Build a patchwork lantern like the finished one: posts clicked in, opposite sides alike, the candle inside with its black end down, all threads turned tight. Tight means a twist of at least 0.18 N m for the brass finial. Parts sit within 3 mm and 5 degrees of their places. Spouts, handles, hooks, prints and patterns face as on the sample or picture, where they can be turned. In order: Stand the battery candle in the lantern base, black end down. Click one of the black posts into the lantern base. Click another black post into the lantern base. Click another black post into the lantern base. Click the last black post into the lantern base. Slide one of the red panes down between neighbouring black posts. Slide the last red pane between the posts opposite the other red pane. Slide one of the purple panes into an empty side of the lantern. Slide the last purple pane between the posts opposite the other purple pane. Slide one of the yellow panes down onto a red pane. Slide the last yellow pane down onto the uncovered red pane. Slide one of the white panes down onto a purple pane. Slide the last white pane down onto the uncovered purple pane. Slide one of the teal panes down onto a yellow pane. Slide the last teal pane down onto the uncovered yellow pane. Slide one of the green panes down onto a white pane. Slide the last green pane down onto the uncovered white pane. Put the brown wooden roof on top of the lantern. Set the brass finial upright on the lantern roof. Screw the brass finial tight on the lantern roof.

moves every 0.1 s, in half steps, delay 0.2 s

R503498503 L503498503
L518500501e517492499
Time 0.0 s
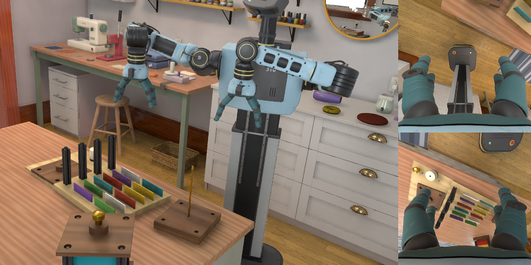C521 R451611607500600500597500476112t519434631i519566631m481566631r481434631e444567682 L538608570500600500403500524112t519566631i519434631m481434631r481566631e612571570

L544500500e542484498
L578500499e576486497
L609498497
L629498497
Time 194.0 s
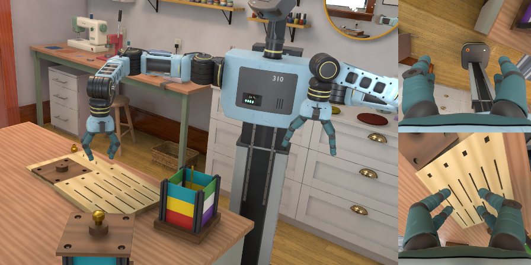C521 R425646566500600500592500540046t519469631i519531631m481531631r481469631e442584642 L584608527500600500404500529112t519566631i519434631m481434631r481566631e657574536

R396536563499460502500
R399540561500460500500
R405542559501460503500
R422542548501466503500
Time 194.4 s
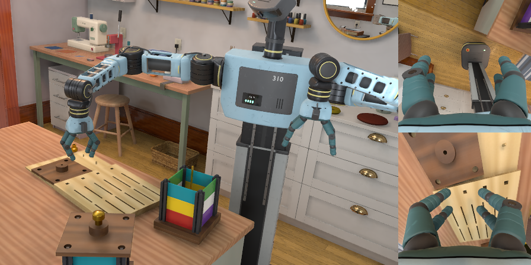C521 R406653578501600500579500561046t519469631i519531631m481531631r481469631e442584644 L584608527500600500404500529112t519566631i519434631m481434631r481566631e657574536

R446538534501474503500
R471528518499482502500
R489514508
hold
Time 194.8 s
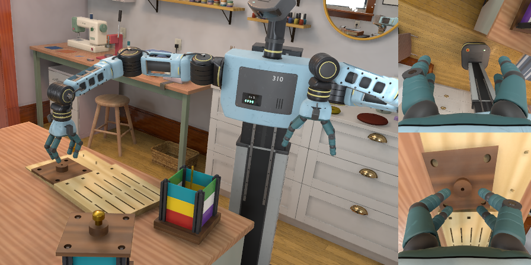C521 R392660586501600500566499575046t519469631i519531631m481531631r481469631e441586641 L584608527500600500404500529112t519566631i519434631m481434631r481566631e657574536

hold
hold
hold
hold
R505498498
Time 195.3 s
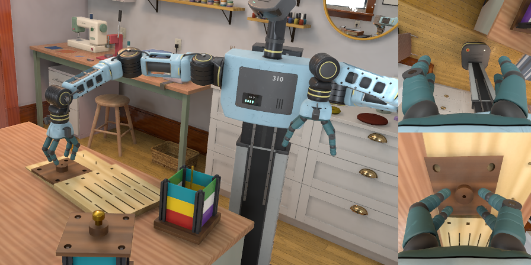C521 R391661586500600500564500577046t519469631i519531631m481531631r481469631e441586641 L584608527500600500404500529112t519566631i519434631m481434631r481566631e657574536

hold
hold
R502498501
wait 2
R502518501502498501500
R502536501
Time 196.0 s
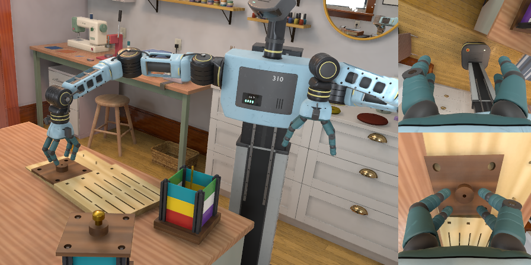C521 R391661586500600500564500577046t519469631i519531631m481531631r481469631e441586641 L584608527500600500404500529112t519566631i519434631m481434631r481566631e657574536

R503542502
R502534501t500506500i500494500m500494500r500506500
R502520501t500512500i500488500m500488500r500512500
R503508502t500512500i500488500m500488500
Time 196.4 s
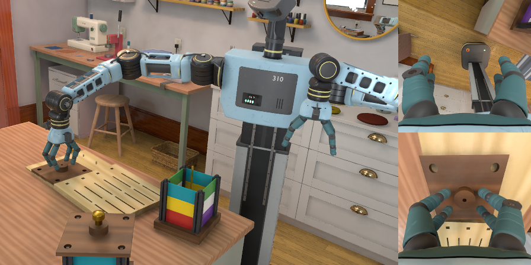C521 R391667586500600501563500578046t519469631i519531631m481531631r481469631e441587639 L584608527500600500404500529112t519566631i519434631m481434631r481566631e657574536

Rt500505500i500495500m500495500r500505500
Rt500504499i500493498m500493498r500507498
R502498501t500508497i500488496m500488496r500512496
Rt500507498i500490497m500489497r500510497
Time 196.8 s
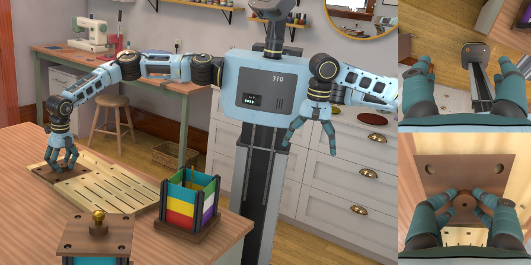C521 R391669586500600500563500578025t519479631i519521631m481521631r481479631e441587638 L584608527500600500404500529112t519566631i519434631m481434631r481566631e657574536

Rt500507498i500489497m500489497r500511497
R502494501t500507498i500488496m500488496r500512496
R503476502
R504454500500498500500t500508498m500487496
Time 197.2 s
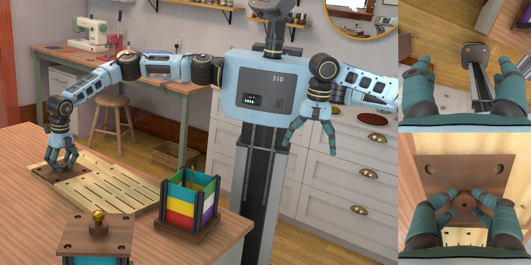C521 R391670586500600500563500578021t519481630i519519630m481519631r481481630e441588638 L584608527500600500404500529112t519566631i519434631m481434631r481566631e657574536

R516442493500490500500t500508497i500487495m500487495r500513495
R531438485500482500500i500486495m500486495r500514495
R555438471500470500500t499510496i500484494m500484494r500516494
R575438460500462500500i500483493m500483493r500517493
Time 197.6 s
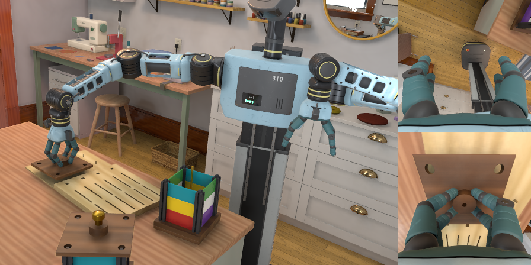C521 R393661585500600500559500581020t519482630i519518630m481518630r481481630e441586642 L584608527500600500404500529112t519566631i519434631m481434631r481566631e657574536

R591438448498458499500
R599440446498456499500r500517494
R603444443501456498500i500484494r500516494
R606448442501456498500
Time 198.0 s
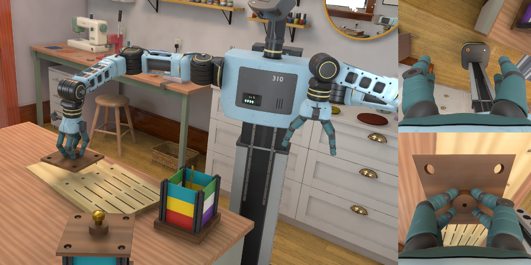C521 R408650576499600500537501593020t519482630i519518630m481518630r481482630e442584645 L584608527500600500404500529112t519566631i519434631m481434631r481566631e657574536

R607450441501458498500
R607450441499458497500
R607452441501458498500
R607452441501456498500
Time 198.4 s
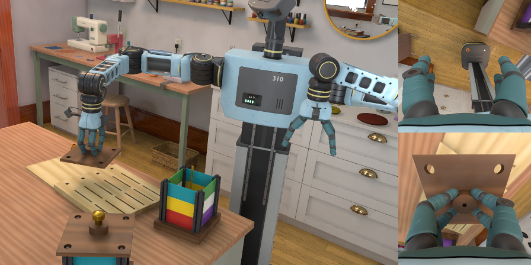C521 R426641566499600500511500599020t519482630i519518630m481518630r481481630e441584641 L584608527500600500404500529112t519566631i519434631m481434631r481566631e657574536

R607452441500458500500
R608454442498458499500e494500433
R608454442499458497500e498496426
R608454442499458497500e500494418
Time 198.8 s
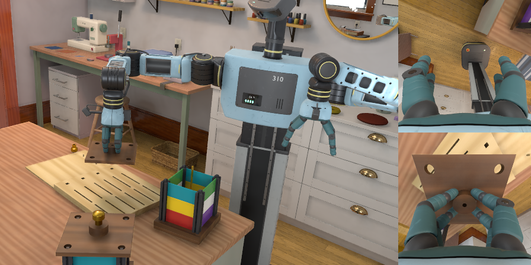C521 R445633555499600500485500599020t519482630i519518630m481518630r481481630e440585631 L584608527500600500404500529112t519566631i519434631m481434631r481566631e657574536

R606456442501458498500e507496410
R606458442500456500500e512496406
R606460442500456500500e522494404
R606462442498456499500e529488404
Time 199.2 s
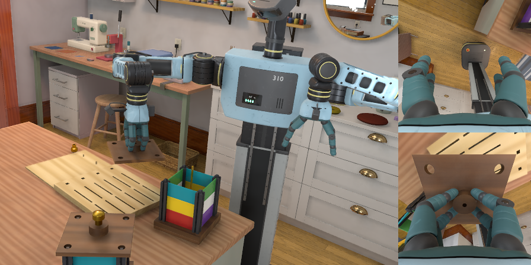C521 R464625544499600500459499591020t519482630i519518630m481518630r481481630e441584615 L584608527500600500404500529112t519566631i519434631m481434631r481566631e657574536

R603464443498456499500
R599468446498456499500
R598474447499456497500
R595480450498458499500
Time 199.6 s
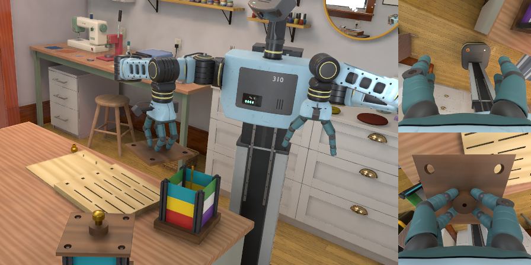C521 R483619533499600500435499576020t519482630i519518630m481518630r481481630e447582598 L584608527500600500404500529112t519566631i519434631m481434631r481566631e657574536

R588492453500458500500
R578502459500458500500
R556516470498464499500
R535524483498472499500
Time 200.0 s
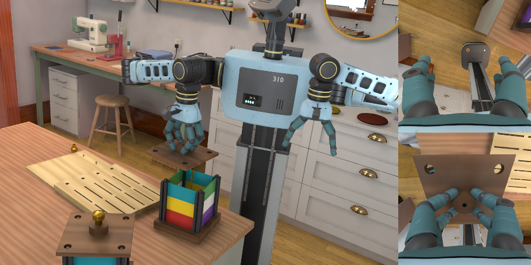C521 R499617524499600501417499556020t519482630i519518630m481518630r481481630e456580584 L584608527500600500404500529112t519566631i519434631m481434631r481566631e657574536

R516520493498484499500
R504510500
hold
hold
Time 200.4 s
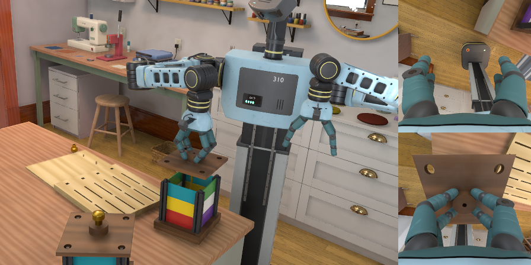C521 R504620521500600500411500545020t519482630i519518630m481518630r481481630e459582581 L584608527500600500404500529112t519566631i519434631m481434631r481566631e657574536

hold
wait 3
R498498503
hold
hold
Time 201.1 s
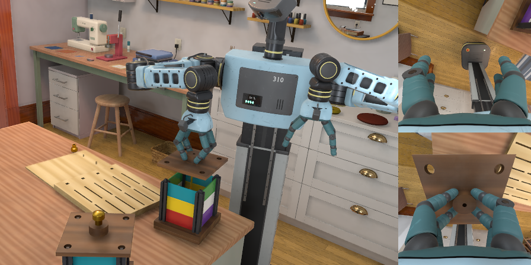C521 R504620521500600500411500545020t519482630i519518630m481518630r481481630e459582581 L584608527500600500404500529112t519566631i519434631m481434631r481566631e657574536

hold
R500500504
R500504504
R501508503502498501500
R501510503
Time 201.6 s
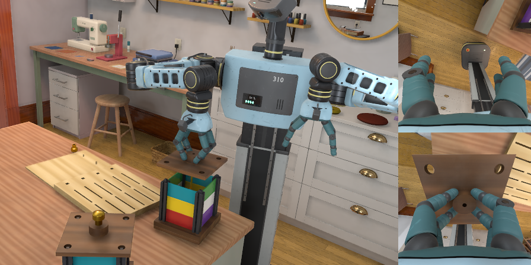C521 R504621521500600500411500545020t519482630i519518630m481518630r481481630e458582581 L584608527500600500404500529112t519566631i519434631m481434631r481566631e657574536

R501510503
R501512503
hold
R499504502
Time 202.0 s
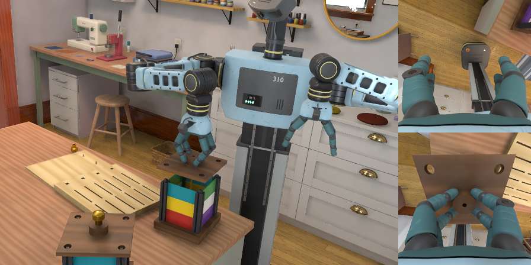C521 R504623521499600501410499544020t519482630i519518630m481518630r481481630e459583581 L584608527500600500404500529112t519566631i519434631m481434631r481566631e657574536

hold
hold
hold
R501512503
R501528503
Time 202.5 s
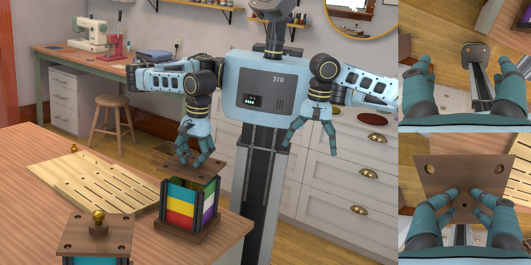C521 R503624521499600501410499544020t519482630i519518630m481518630r481481630e458583581 L584608527500600500404500529112t519566631i519434631m481434631r481566631e657574536

R501538503
R501538503
R501530503
R499522502
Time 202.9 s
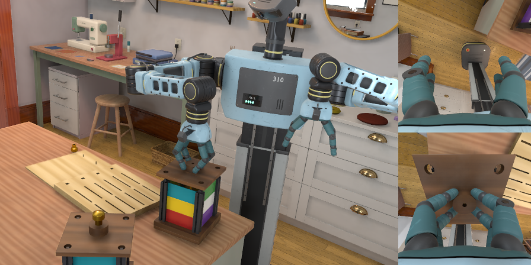C521 R504630521499600501410499544020t519482630i519518630m481518630r481481630e458586581 L584608527500600500404500529112t519566631i519434631m481434631r481566631e657574536

hold
R501504503
hold
hold
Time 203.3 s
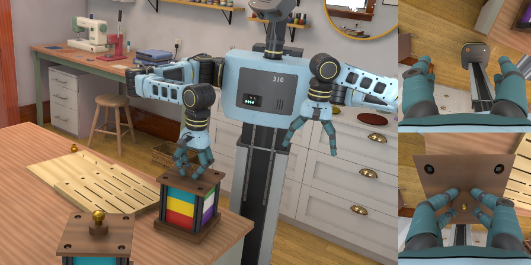C521 R503633521499600501410499544020t519482630i519518630m481518630r481481630e458587582 L584608527500600500404500529112t519566631i519434631m481434631r481566631e657574536

R501502503t500505499i500492497m500491497r500508497
R499504502t500499500i500501500m500501500r500501500
Rt500498500i500502500m500502500r500498500
Rt500496500i500504500m500504500r500496500
Rt500489500i500511500m500511500r500489500
Rt500486501i500514501m500514501r500486501
Rt500485501i500514501m500515501r500485501
R501502503t499488501i500512501m500512500r500487501
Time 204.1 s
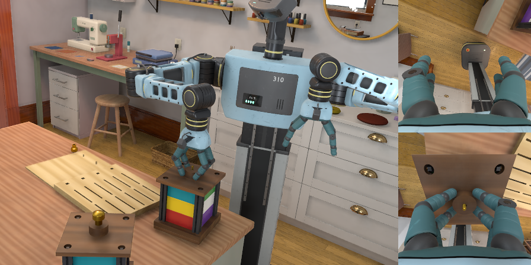C521 R503633521499600501410499544032t519476630i519524630m481524630r481476630e458587582 L584608527500600500404500529112t519566631i519434631m481434631r481566631e657574536

Rt499491500i500508500m500509499r500490500
Rt500496500i500504500m500504500r500496500
Rt500506500i500491499m500490499r500509499
Rt500514499i500481498m500480498r500519498
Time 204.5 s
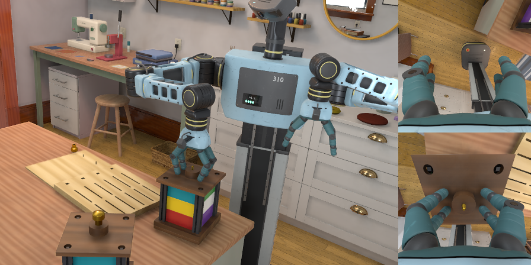C521 R503633521500600501410499544058t518463631i519537631m481538631r481463631e458587582 L584608527500600500404500529112t519566631i519434631m481434631r481566631e657574536

Rt500518497i500475495m500475495r500525495
Rt500515497i500480495m500480495
Rt500495502i500510502m500509502r500491502
Rt500488503i500516503m500516503r500485503
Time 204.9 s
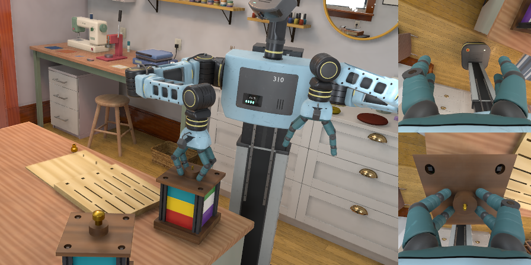C521 R504633521500600501410499544028t518476629i519520629m481520629r481480629e458587582 L585608527500600500404500529112t519566631i519434631m481434631r481566631e657574536

Rt500486503i500518503m500519503r500484503
Rt500488502i500511501m500509501r500488501
Rt500491501i500506500m500502500
R502492501i500501500m500498500
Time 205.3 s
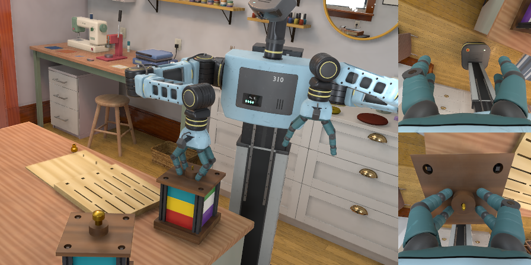C521 R503633521500600500410499544048t518468631i519533631m481533631r481468631e458587582 L584608527500600500404500529112t519566631i519434631m481434631r481566631e657574536

R502468501i500497500r500501500
R496454503500502500500t500505500i500495500m500495500r500510500
R485456506499504502500t500511499i500495500m500495500r500511500
R460472510496510503500t500511499i500495500m500495500r500505500
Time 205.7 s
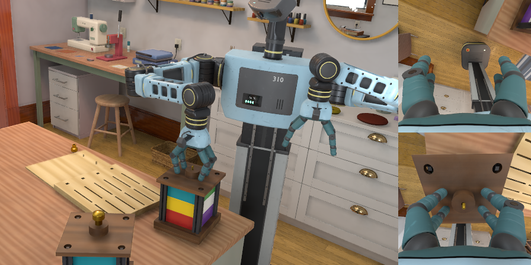C521 R503630521500600501410499544057t518462632i519535631m481533631r481463631e458585582 L584608527500600500404500529112t519566631i519434631m481434631r481566631e657574536

R430484514494518506500t500506500i500495500m500495500r500505500
R401492518492526507500t500501500i500498500m500498500
R382496523491530509500t500505499i500492498m500492498r500509498
R370498528491534509500t500501500i500499500m500499500r500502500
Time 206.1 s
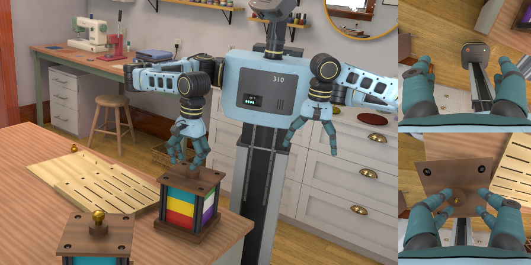C521 R495625523498600498414499551040t518473631i519529631m481528631r481471632e453584588 L585608527500600500404500529112t519566631i519434631m481434631r481566631e657574536

R369500534490534510500t500501500i500498500
R369500537488536509500
R372500540488536509500
R374502544489534512500e475496578
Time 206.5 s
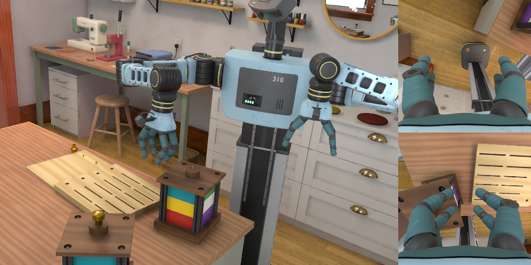C521 R474625526493600493425499566036t518474631i519526631m481525631r481475631e447584598 L584608527500600500404500529112t519566631i519434631m481434631r481566631e657574536

R377504548489532515500e481494574
R378506553492532518500
R381508557493530521500
R382508562493530521500
